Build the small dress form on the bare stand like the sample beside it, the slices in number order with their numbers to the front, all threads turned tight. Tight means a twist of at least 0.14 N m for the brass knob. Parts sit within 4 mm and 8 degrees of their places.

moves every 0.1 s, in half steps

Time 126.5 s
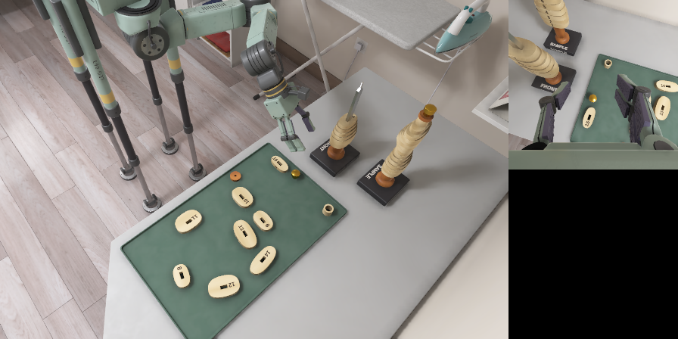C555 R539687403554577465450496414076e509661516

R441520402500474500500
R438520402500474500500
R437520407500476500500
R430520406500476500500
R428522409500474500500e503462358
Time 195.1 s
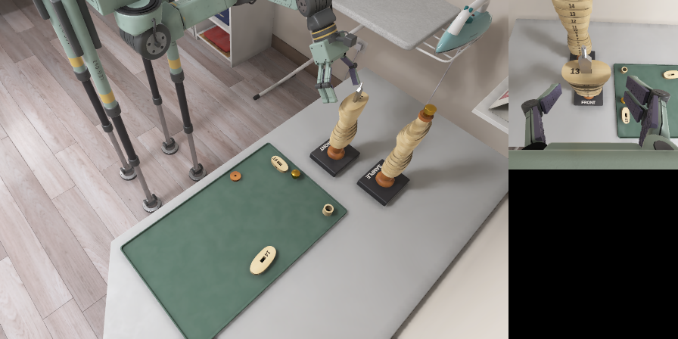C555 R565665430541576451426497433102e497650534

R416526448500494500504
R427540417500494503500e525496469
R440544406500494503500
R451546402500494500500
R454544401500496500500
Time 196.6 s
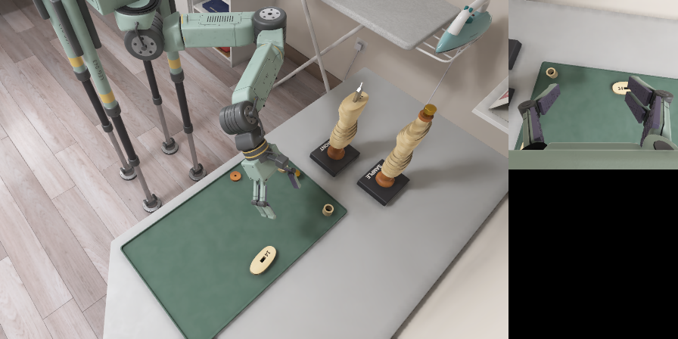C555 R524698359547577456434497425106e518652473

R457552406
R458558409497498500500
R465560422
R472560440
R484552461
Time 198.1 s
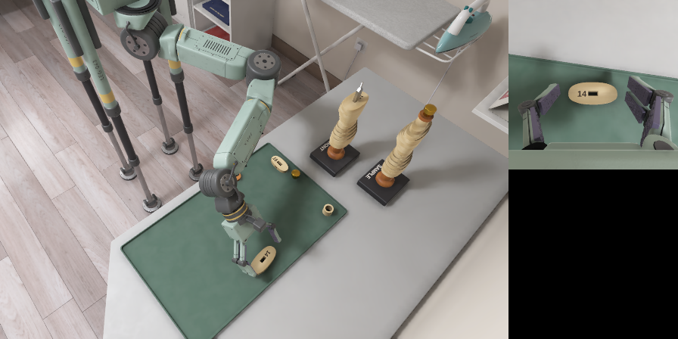C555 R514725335547577456435497424106e513666447

R500530500
R500520500
R499512502
R500506500
hold
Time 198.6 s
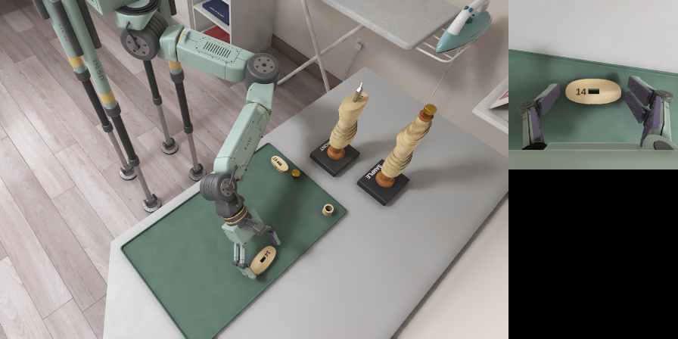C555 R514728335547577456435497424106e513669447

R500502500
R500502500500500500477
R500500500
hold
hold
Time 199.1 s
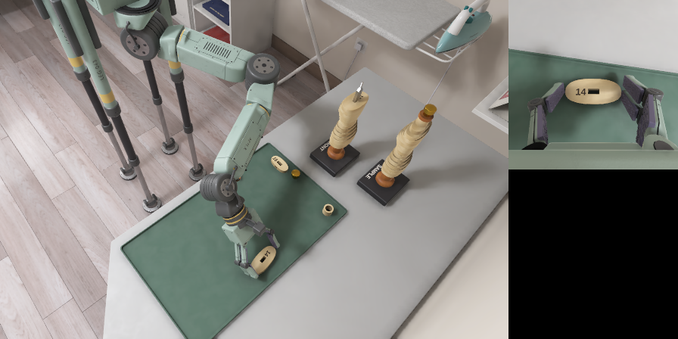C555 R514729335547577456435497424092e512669447

hold
hold
hold
R500500500500500500491
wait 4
R502480501e503480502
R502458504
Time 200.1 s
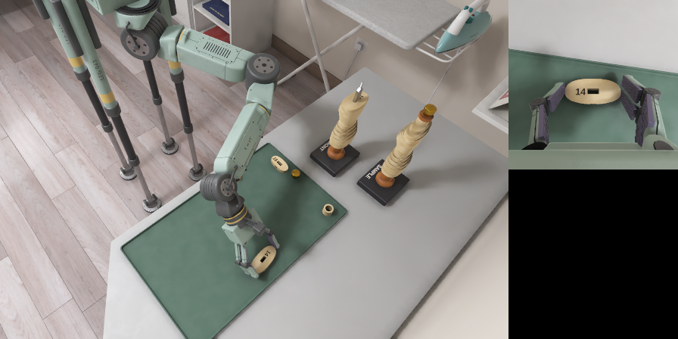C555 R514728335547577456435497424091e513668447

R509432512
R518420523500502500500
R529410539
R535412551502502501500
R544418562502502501500
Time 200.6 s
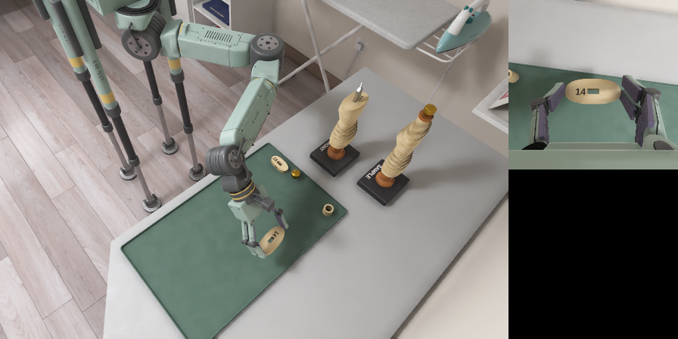C555 R519707342547577456434497425091e516657456

R549426568500504500500
R554432575
R555436578500504500500
R553440576
R556440579500504500500
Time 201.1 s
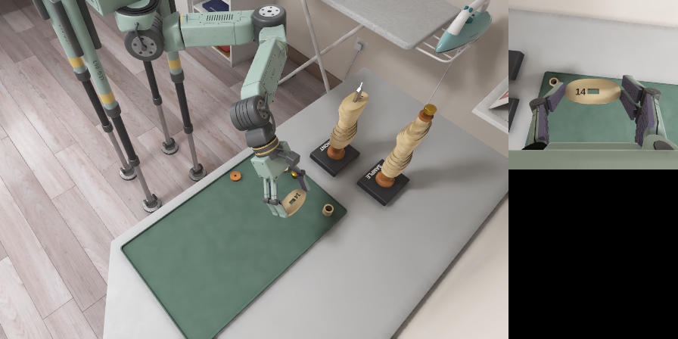C555 R532690361545576454432496427091e518649479

R554440575
R554436575500504500500
R553432574502504501500
R553430574502504501500
R551426570500504500500
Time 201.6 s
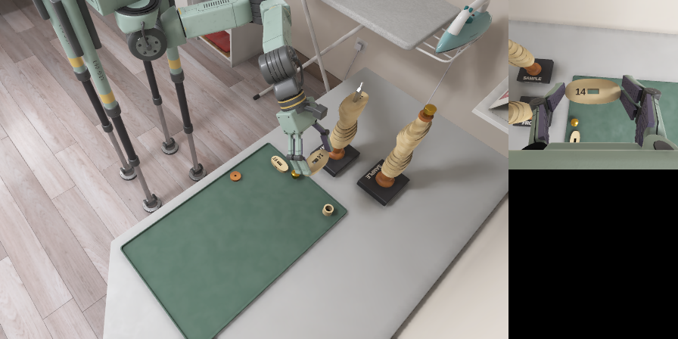C555 R546673381543577452429496430091e514644498

R546424566501504498500
R545420563501504498500
R547420564500504500500
R549430568500504500500
R553436576500504500500
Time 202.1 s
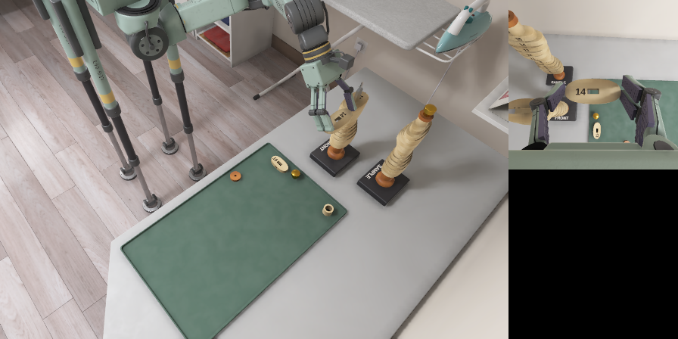C555 R558653398541577451426496433091e510639509

R557452582
R560468584500502500500
R558482580
R551494572
R538500556
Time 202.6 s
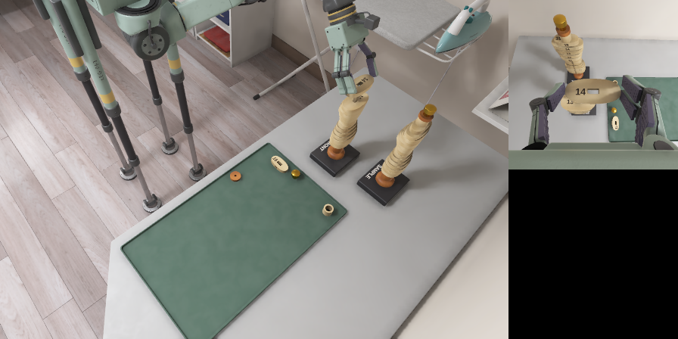C555 R572645418540577450425496434091e506640517

R526502539
R516502522
R509502512
hold
hold
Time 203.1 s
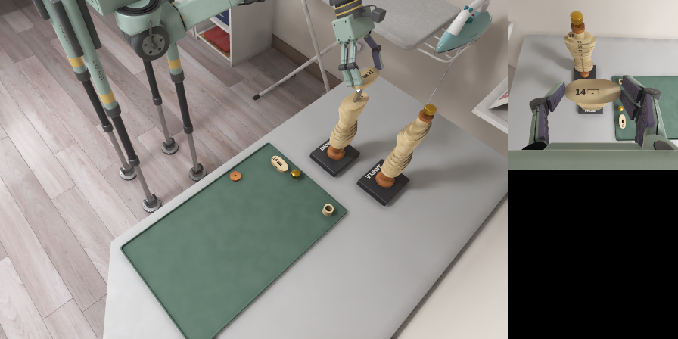C555 R576645424540577450425496434091e505641520

hold
R498504499
R497508500
R499516502
R499524502
R500532500
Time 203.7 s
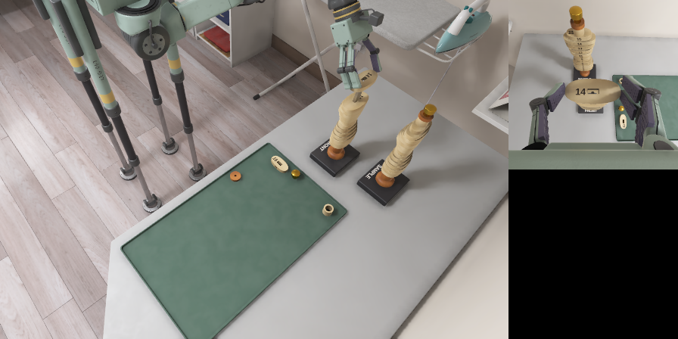C555 R576649424540577450425497434091e505643521

R500536500
R500540500
R500540500
R498542499
R500542500
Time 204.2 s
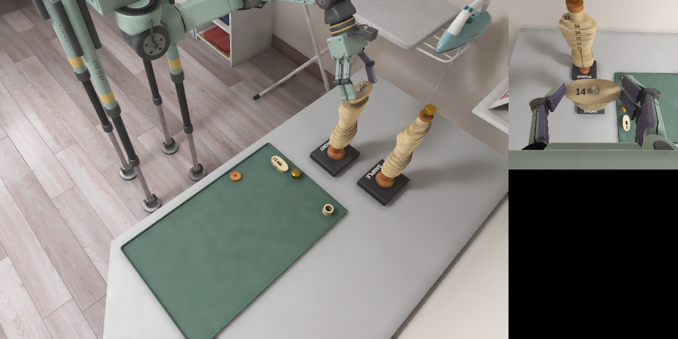C555 R576659424540577450425497434091e505649523

R500532500
R500520500
R500510500
R500506500500500500513
hold
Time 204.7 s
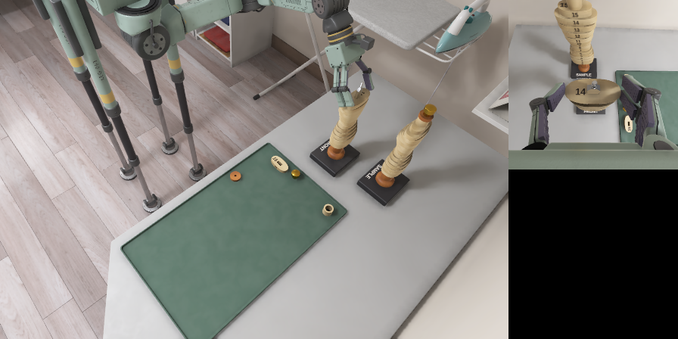C555 R576664424540577450425496434091e504652524

hold
hold
hold
hold
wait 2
R484496515
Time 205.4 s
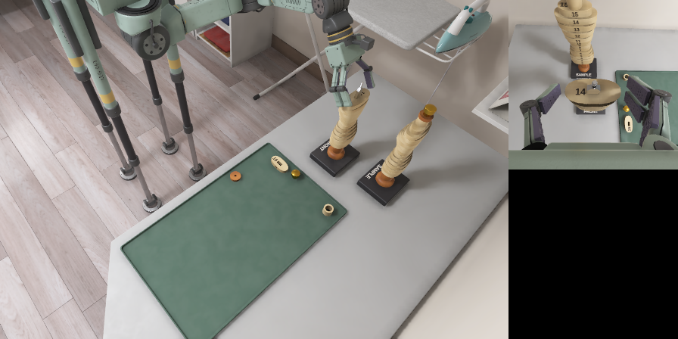C555 R576664424540577450425496434104e504652524

R466492532500498500500
R442490552500490500500
R425498554500478500500
R416524537500458500500
R416552510500442503471e477480525
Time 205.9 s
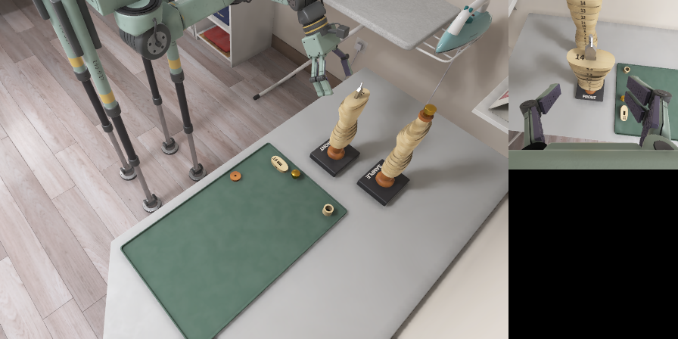C555 R561664435548576457436497423104e495651537

R424574481500432503500
R439580465500430503500
R448580456499430502500
R448580456500428500500
R446580455500428500500
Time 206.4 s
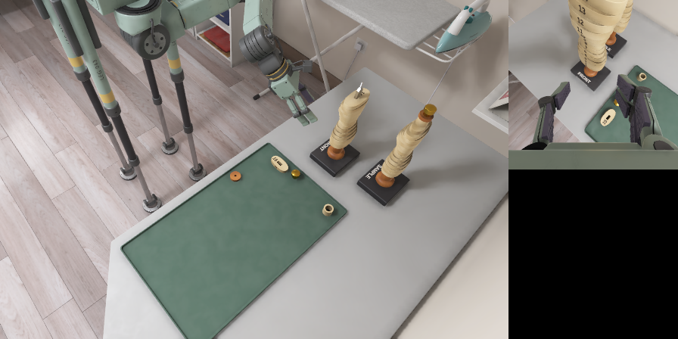C555 R545684427564577492493496400075e505644522

R446580455500430500500e559468352
R443586456500428500500e544452339
R446586458500430500500e527450339
R453588463499440502500e516474360
R463586473497454500500e511508394
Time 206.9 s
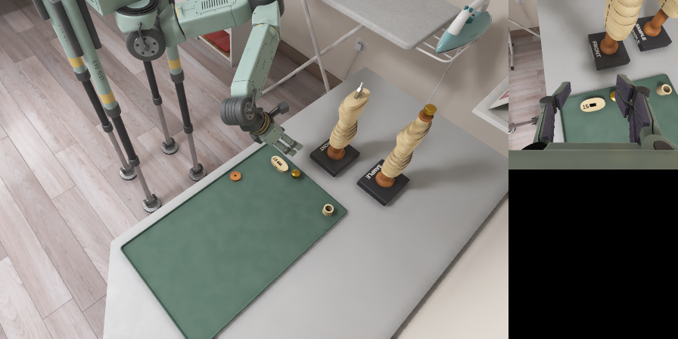C555 R531706416558576530550496413075e515635483

R477572483497470500500e509526434
R487554491499486502500e505518464
R495530496499494502500e499496482
R497514498e496484489
R500504500
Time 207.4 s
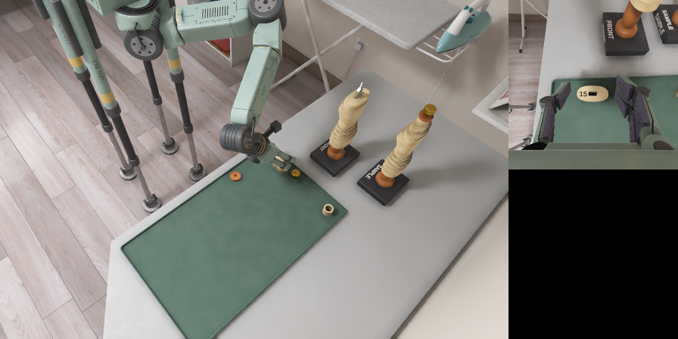C555 R528718414553576538562496422075e515637472

hold
hold
R500514500
R501528498
R501538498
